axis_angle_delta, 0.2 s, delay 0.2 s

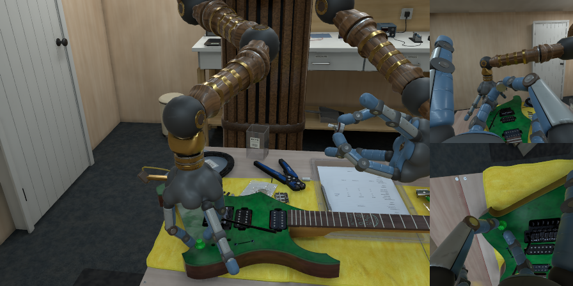R 859 -86 972, 3 5 -100, -64 77 2, 21, tips 0 -20 179, 146 0 158, 0 20 179, -144 0 160. L 799 203 1215, -12 -97 23, -73 24 64, 17, tips 0 18 178, 128 0 172, 0 -19 178, -128 0 172. Camera 1503 80 1532, -88 -17 -45, -17 99 -4

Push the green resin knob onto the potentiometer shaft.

right position: 0.0 0.0 -0.8; rotation: -0.35 -0.82 -0.45 0.1; gripper: 2.0; thumb: 0.0 0.1 0.0; index: 0.0 0.0 0.1; middle: 0.0 -0.1 0.0; ring: -0.3 0.0 -0.2
left position: 0.0 0.0 0.0; gripper: 0.2; thumb: 0.0 -1.0 -0.5; index: 0.0 0.0 0.0; middle: 0.1 1.5 -0.8; ring: 0.0 0.0 0.0
